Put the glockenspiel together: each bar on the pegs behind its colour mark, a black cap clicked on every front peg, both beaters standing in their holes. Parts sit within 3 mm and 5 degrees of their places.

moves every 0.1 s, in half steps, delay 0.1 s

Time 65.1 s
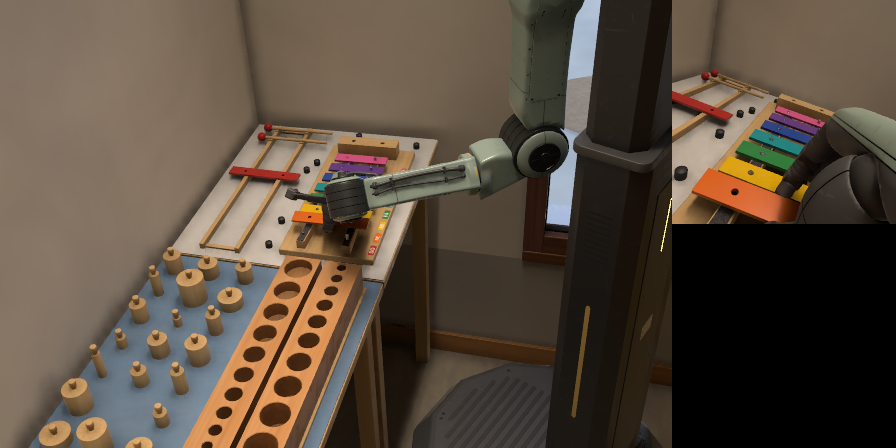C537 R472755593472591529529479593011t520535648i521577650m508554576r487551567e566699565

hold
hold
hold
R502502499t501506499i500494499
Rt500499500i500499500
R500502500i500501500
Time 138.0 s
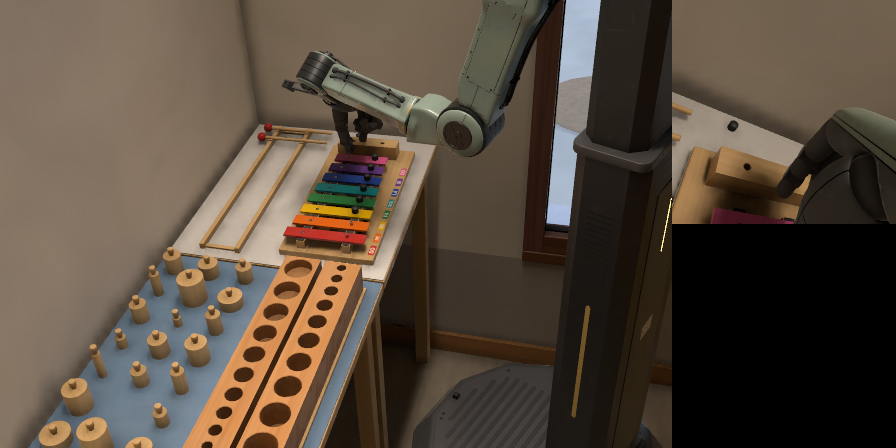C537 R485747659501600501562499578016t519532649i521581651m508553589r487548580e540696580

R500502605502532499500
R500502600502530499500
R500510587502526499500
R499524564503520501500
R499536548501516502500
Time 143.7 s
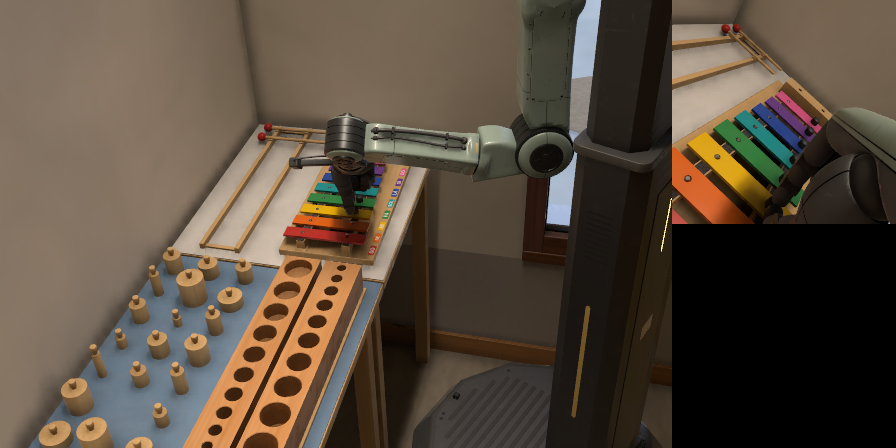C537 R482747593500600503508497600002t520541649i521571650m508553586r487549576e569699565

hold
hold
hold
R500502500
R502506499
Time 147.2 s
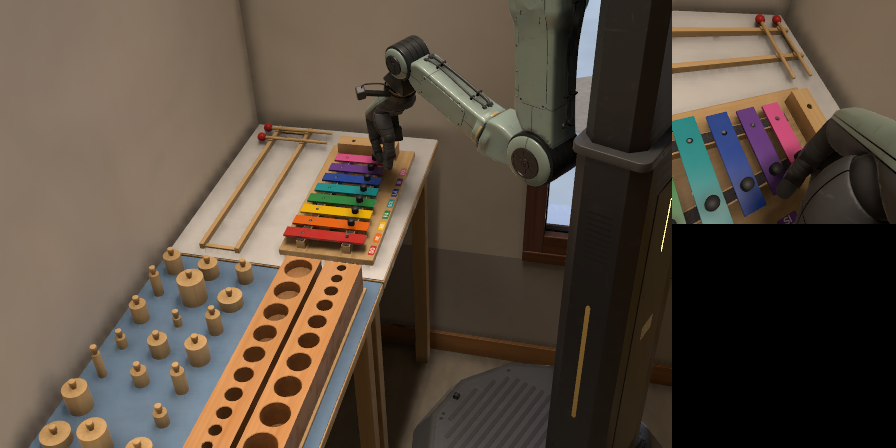C537 R502744631501596471465528590017t519531649i520581650m508553590r487548580e569699557

R581508522493474499500
R588510511493474499500
R595512503493474499500
R599514498494472497500
R599514493494472497500
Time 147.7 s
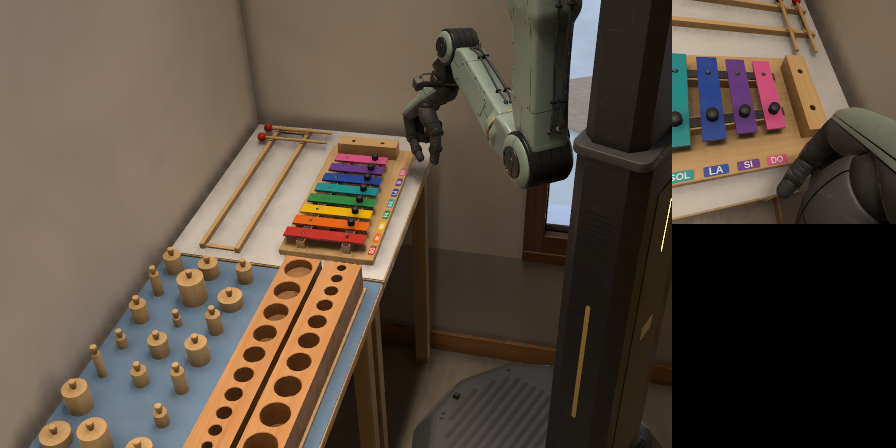C537 R526747635508593465445534576017t519531649i520581650m508553590r487548580e566699554

R600514491495474498500
R600514491495474498500
R600514491494472497500
R599514493494472497500
R595512494494474497500
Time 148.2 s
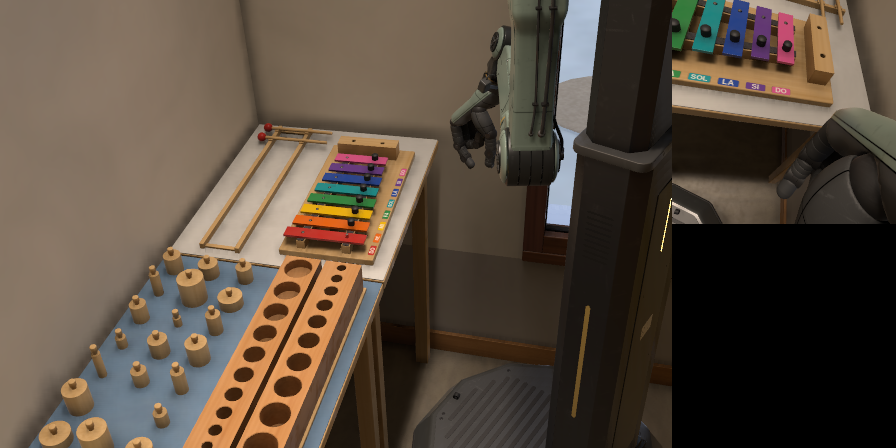C537 R554751633518591464427537558017t519531649i520581650m508553590r487548580e562699554

R574510494494480497500
R550506495496488497500
R526502497498492496500
R509500500498496496500
hold
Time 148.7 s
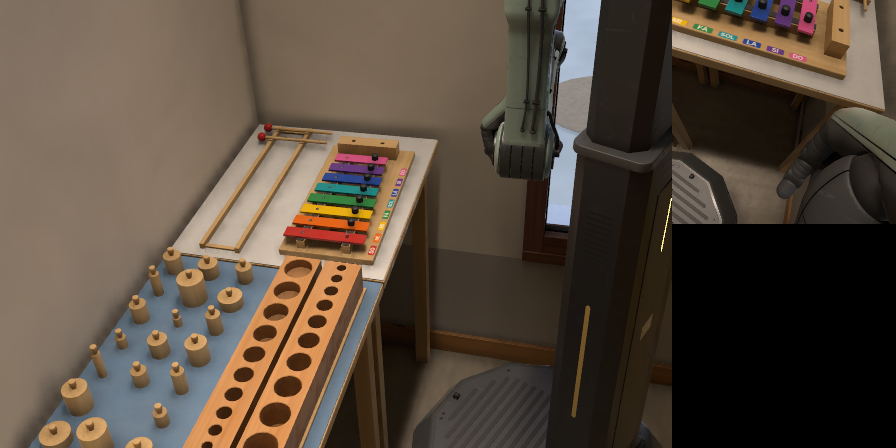C537 R569753632523590464420539546017t519531649i520581650m508553590r487548580e561699560

R498500501
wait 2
Ri500501500
Rt500492502i499510502
Rt500477503i499525502
Rt500465500i499535499
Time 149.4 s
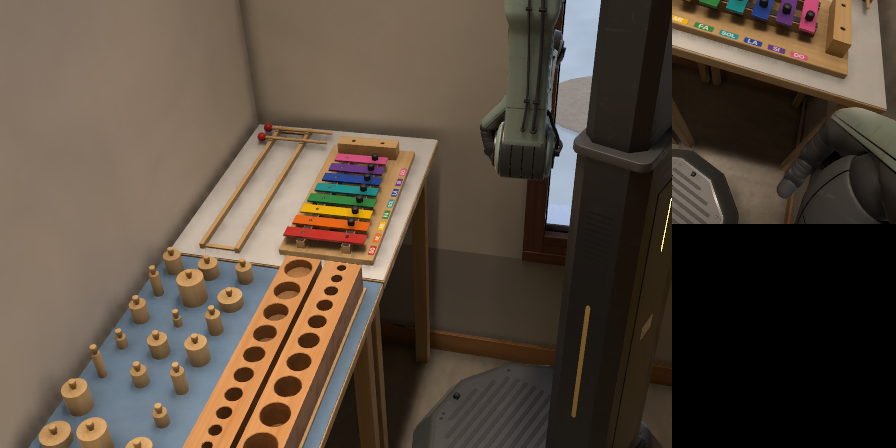C537 R569753632524590463421540546020t519530649i520584651m508553590r487548580e561699560

Rt500466497i500532496
Rt500477496
Ri501508498
hold
hold
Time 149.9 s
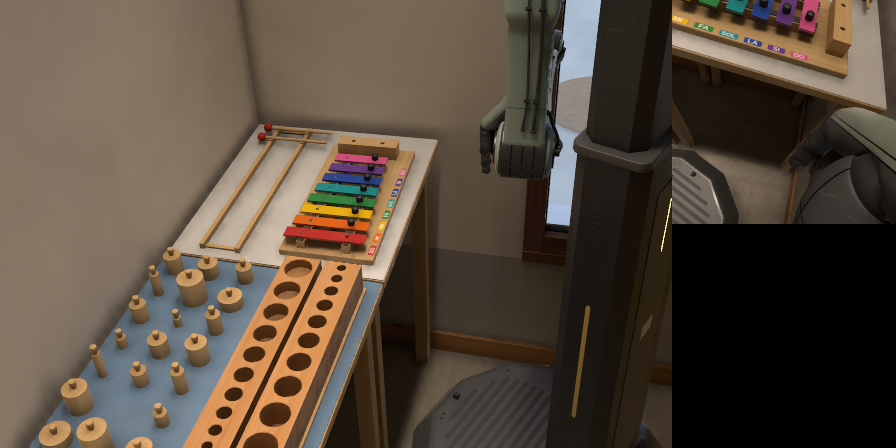C537 R569753632524590463421540546081t519488648i519624649m508553590r487548580e561699560

R495512496501500502500t501502501i500498501
R487530493500500504500t500506501i499494501
R478552489500500509500t500509501i499491501
R471572484501500513500t500511501i500490501
R466582480501500518500i500490500
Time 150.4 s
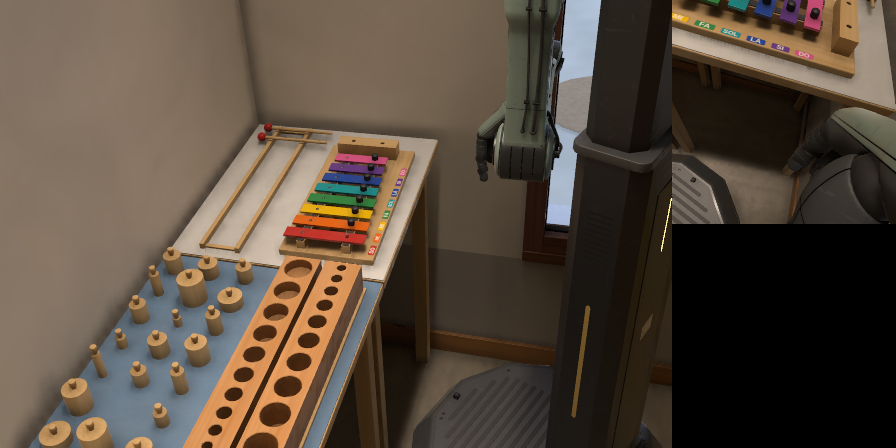C537 R566759630521591463419537546075t519492648i519618650m508553590r487548580e561699559

R464586476502500517500t500506500i500490500
R466586471502500517500t500503498i500490499
R466584466502500517500t500503498i500490494
R465582462502500517500t500506499i501490488
R467580457502500517500t500508500i502490484
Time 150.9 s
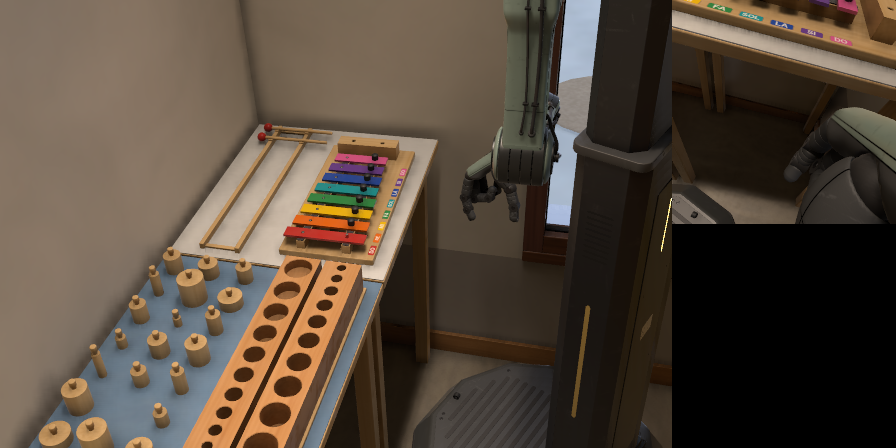C537 R556783623506593463414524546055t520503649i519601648m508553590r487548580e560699555

R469578451502500517500t500509496i502491487
R468576447501500518500t501510489i502491493
R470572441501500518500t502511482i502491497
R473568439502500517500t502510484i501494499
R474562437501500515500t501509491i500495500
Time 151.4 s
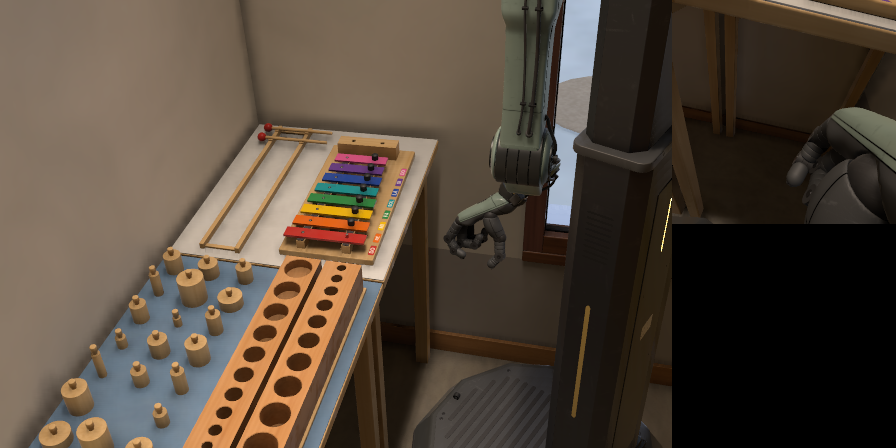C537 R546804609490592463412509546031t521519638i523584631m508553590r487548580e559699556

R477554437501500513500t500509497i500496500
R483540452501500511500t500508499
R491524471501500506500t500506500
R497510486t500502500
R500502496500500500500t500502500
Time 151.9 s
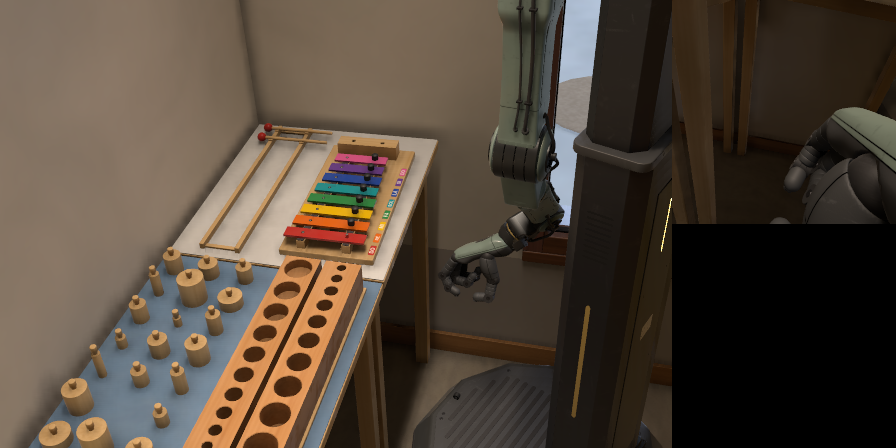C537 R541817595480591464411498546015t522532629i523579631m508553590r487548580e560699559

Rt500499500
Rt501501499i501497499m500500499r500500499
Rt500501500i500499500m500499500r500499500
R500504500i500499500r500500499
R500514500t500501500i500501500m500500501r500500501e501514502
R500522500i500501500e499526498
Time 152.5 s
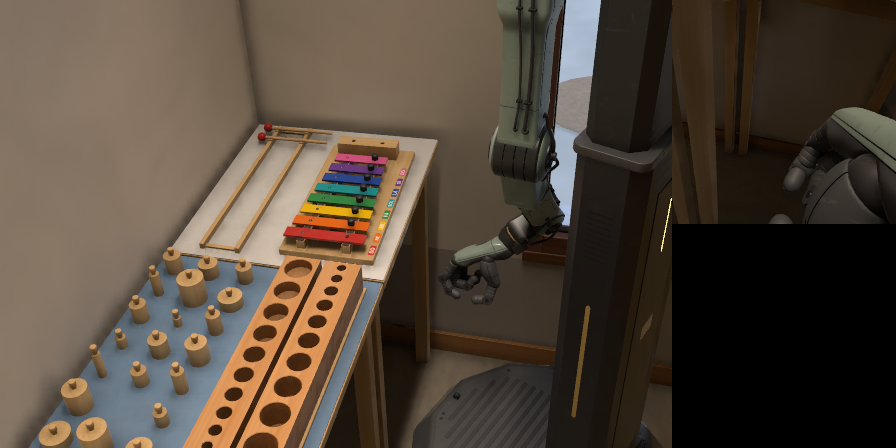C537 R541818594480591464411498546012t522534629i523577630m508552590r487548579e560699560

R500530500e498534496
R500538500e501538502
R498546501e505540509
R499548503e506540511
R501546502e504542507
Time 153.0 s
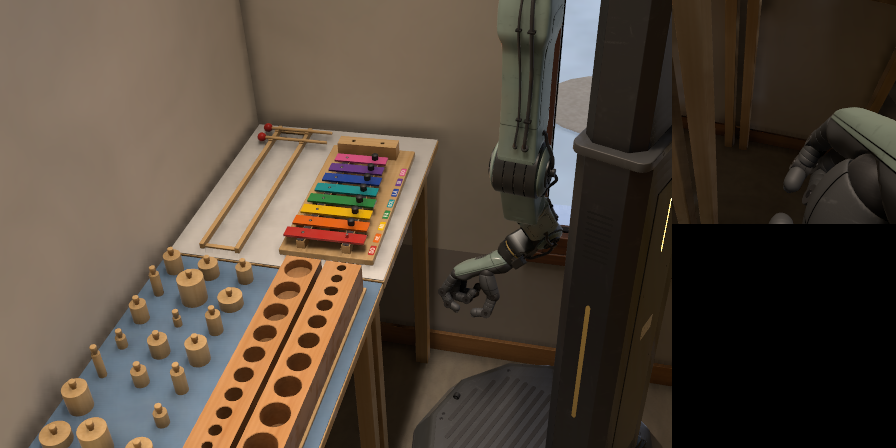C537 R540829594480591464411498546012t522535628i524578630m508552590r487548580e560708561

R502540499e500542500
R499538498e499540498
R499540498e501540502
R500540500e500540500
R500540500e500540500
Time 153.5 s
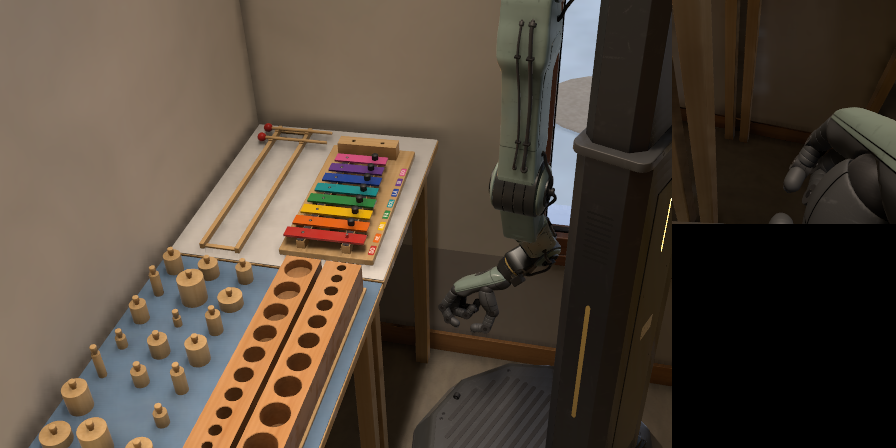C537 R541841594480591464411498546012t522535628i524578630m508552590r487548580e561719562

R500538500e499540498
R500536500e498540496
R500536500e498540496
R500540500e501540502
R500540500e501540502
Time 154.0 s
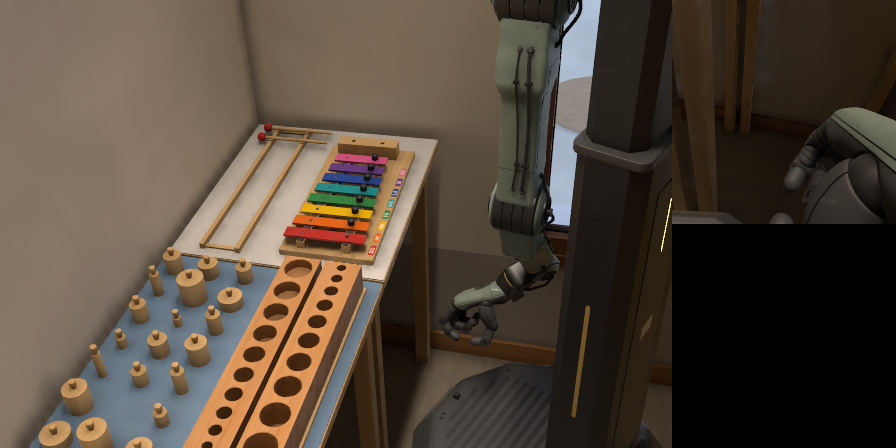C537 R541851594480591464411498546012t522535628i524578630m508552590r487548580e561730561

R500538500e499540498
R500538500e499540498
R500540500e501540502
R500538500e499540498
R500536500e498540496
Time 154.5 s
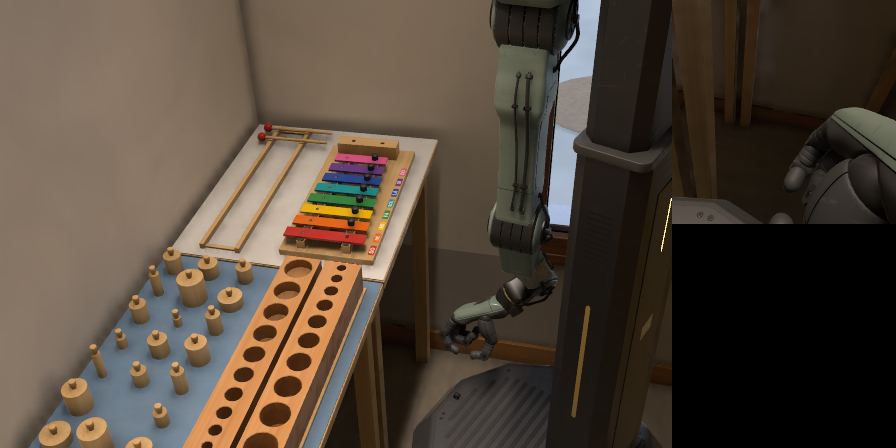C537 R541862595480591464411498546012t522535628i524578630m508552590r487548580e561741562

R500540500e500540500
R500542500e501540502
R500538500e499540498
R500538500e499540498
R500540500e500540500
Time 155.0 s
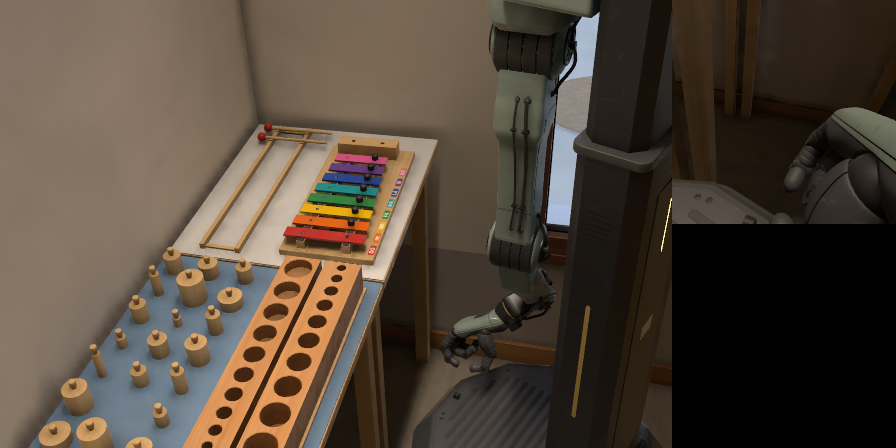C537 R541873594480591464411498546012t522535628i524578630m508552590r487548580e561752561

R500536500e498540496
R500528500e493538488
R500520500e493532488
R500512500e497516495
R500504500
